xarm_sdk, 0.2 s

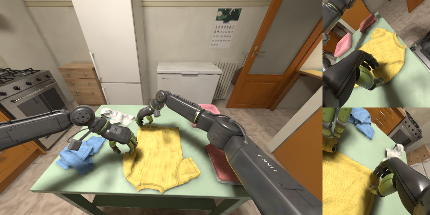R 565 110 850, 1 1 -100, 10 100 1, 33, tips 15 23 124, 21 71 125, 4 71 125, -12 71 121, -27 73 110. L 379 170 880, 0 -1 -100, -7 100 0, 37, tips 16 -21 124, 21 -72 125, 5 -73 125, -13 -73 121, -27 -75 109. Base. Camera 111 4 1310, 81 2 -58, 2 -100 0
right.set_servo_cartesian([565.0, 110.2, 849.8, 179.2, 0.4, 174.4])
right.set_gripper_position(292)
right.move_thumb(15.4, 23.0, 124.4)
right.move_index(21.2, 70.7, 125.2)
right.move_middle(3.9, 71.2, 125.2)
right.move_ring(-12.2, 71.5, 121.5)
right.move_little(-27.2, 73.5, 109.6)
left.set_servo_cartesian([378.6, 170.0, 880.1, -179.7, -0.2, -176.1])
left.set_gripper_position(325)
left.move_thumb(15.5, -20.8, 124.4)
left.move_index(21.0, -72.3, 125.0)
left.move_middle(4.6, -72.7, 125.2)
left.move_ring(-12.6, -72.8, 121.3)
left.move_little(-27.4, -74.7, 109.4)
base.move(0.0, 0.0, 0.0)

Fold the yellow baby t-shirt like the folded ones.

right.set_servo_cartesian([574.0, 129.6, 836.4, 179.8, 0.4, 176.0])
right.set_gripper_position(294)
right.move_thumb(15.5, 22.7, 124.5)
right.move_index(20.9, 71.1, 125.8)
right.move_middle(3.9, 70.9, 126.0)
right.move_ring(-12.3, 71.4, 121.5)
right.move_little(-27.7, 73.7, 109.5)
left.set_servo_cartesian([381.8, 167.5, 876.8, -180.1, -0.2, -178.1])
left.set_gripper_position(324)
left.move_thumb(15.4, -20.7, 124.4)
left.move_index(21.0, -72.3, 125.1)
left.move_middle(4.6, -72.6, 125.2)
left.move_ring(-13.2, -72.6, 121.9)
left.move_little(-27.8, -74.8, 109.4)
